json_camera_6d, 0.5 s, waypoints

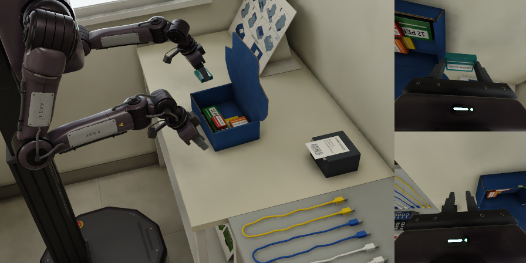R 15 34 1457, 54 53 65, -31 -59 74, 26. L 20 -221 1783, 41 60 69, -40 -56 73, 69. Base. Camera 1099, -8 -76 -64
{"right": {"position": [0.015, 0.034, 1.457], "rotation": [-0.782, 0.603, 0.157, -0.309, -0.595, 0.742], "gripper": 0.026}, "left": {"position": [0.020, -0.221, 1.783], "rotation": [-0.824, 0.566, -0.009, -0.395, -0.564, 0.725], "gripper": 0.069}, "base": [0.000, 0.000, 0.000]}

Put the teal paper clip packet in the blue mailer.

{"right": {"position": [0.016, 0.035, 1.456], "rotation": [-0.782, 0.603, 0.157, -0.309, -0.595, 0.742], "gripper": 0.026}, "left": {"position": [0.099, -0.154, 1.698], "rotation": [-0.864, 0.504, 0.021, -0.325, -0.588, 0.741], "gripper": 0.058}, "base": [0.000, 0.000, 0.000]}
